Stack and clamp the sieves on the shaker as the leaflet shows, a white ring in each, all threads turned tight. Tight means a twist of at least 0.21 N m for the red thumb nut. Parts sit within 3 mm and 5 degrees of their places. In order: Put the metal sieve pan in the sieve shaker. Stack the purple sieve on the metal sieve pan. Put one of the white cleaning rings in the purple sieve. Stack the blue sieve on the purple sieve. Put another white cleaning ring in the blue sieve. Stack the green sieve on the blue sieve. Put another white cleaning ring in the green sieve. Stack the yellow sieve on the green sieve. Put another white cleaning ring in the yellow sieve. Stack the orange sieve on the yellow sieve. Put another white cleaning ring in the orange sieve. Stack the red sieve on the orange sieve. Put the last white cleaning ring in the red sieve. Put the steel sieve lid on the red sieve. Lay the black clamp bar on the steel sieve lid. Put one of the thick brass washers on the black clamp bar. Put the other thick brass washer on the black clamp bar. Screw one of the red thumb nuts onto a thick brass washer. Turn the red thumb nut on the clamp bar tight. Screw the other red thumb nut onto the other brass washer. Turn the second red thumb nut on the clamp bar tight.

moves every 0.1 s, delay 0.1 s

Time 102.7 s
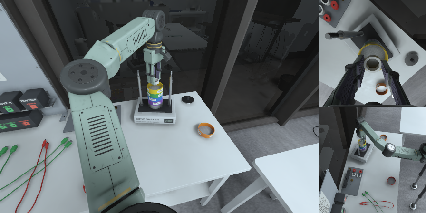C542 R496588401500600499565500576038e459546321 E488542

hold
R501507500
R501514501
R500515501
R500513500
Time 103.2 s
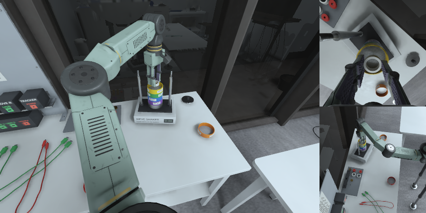C542 R496592401500600499565501576038e459548321 E488542

R500511500
R500511500
R500510500
R500508500
R500504500
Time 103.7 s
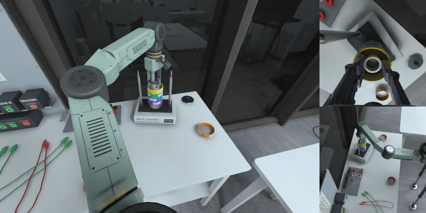C542 R496598401500600499565500576038e457550321 E488542

hold
hold
R499500500500500500510
R500500500500500500503
R500500500
hold
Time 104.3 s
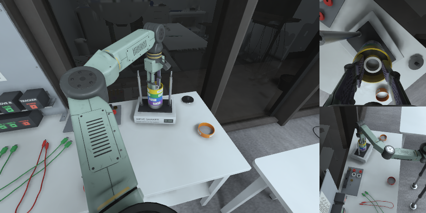C542 R496599401500600500565500576041e456551321 E488542

R500499500
R500491500
R500483500
R501479497
R503480493
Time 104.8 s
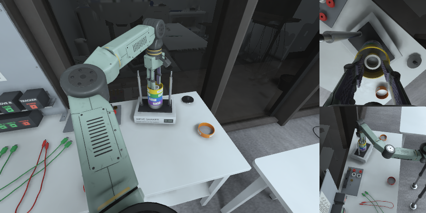C542 R496594401500600500565500576041e457549321 E488542

R507486484
R513494475
R522504472
R531513472500500500500e493496494
R538521475e500499500
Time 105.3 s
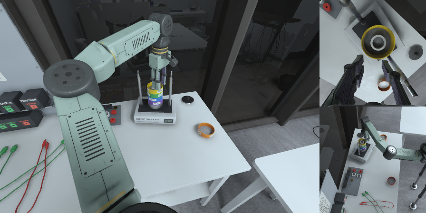C542 R504590390500600500565500576041e454545317 E488542

R541525478500500500540
R543526482499500499540
R544527484499500499540
R544527484500500500540
R543527484500500500540
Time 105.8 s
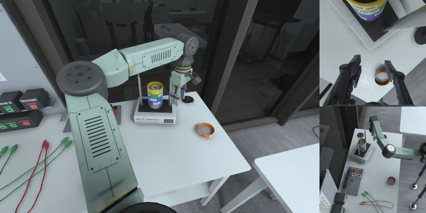C542 R527605379500600500565500576057e457547320 E488542

R543526484500500499535
R543527484
R543527484
R542526485
R536523487
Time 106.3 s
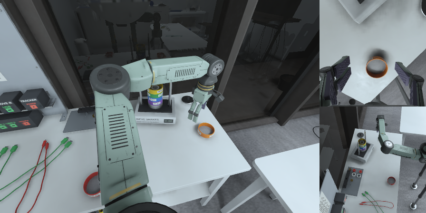C542 R551620370500600500564500576096e470552328 E488542

R530519489
R521513492
R513507495
R507504498
R504502499
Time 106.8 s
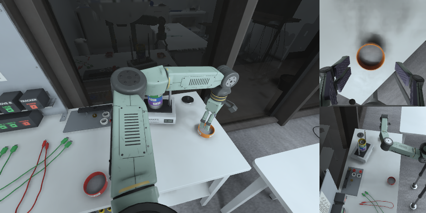C542 R564627365500600500565500576096e480557332 E488542

hold
R500500500
hold
R500500500
R500502500
R497510498
R495520497
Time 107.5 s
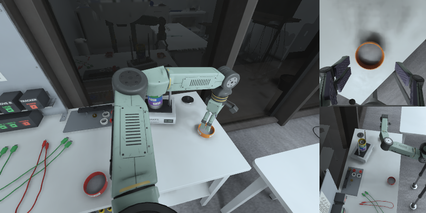C542 R564628365500600500565500576096e481557332 E488542

R495525497
R497526498
R499519499
R500513499
R500506500
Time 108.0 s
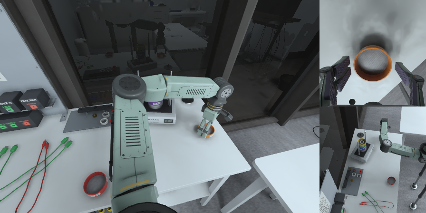C542 R562640364500600500564500576096e479562333 E488542

hold
hold
R500500500500500500479
hold
hold
hold
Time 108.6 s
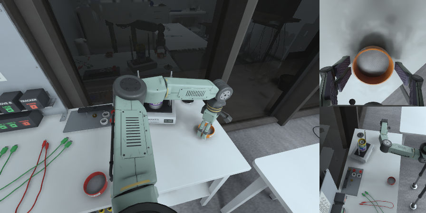C542 R562642364500600500565500576092e479563333 E488542

hold
hold
hold
R500500500500500500494
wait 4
R500491500
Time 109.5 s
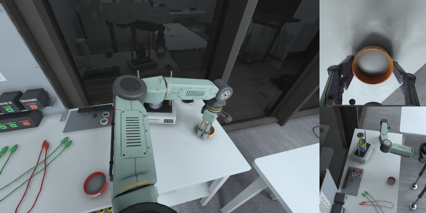C542 R562642364500600500565500576080e479563333 E488542

R500481500
R500473500
R498470500
R488470501
R477470501
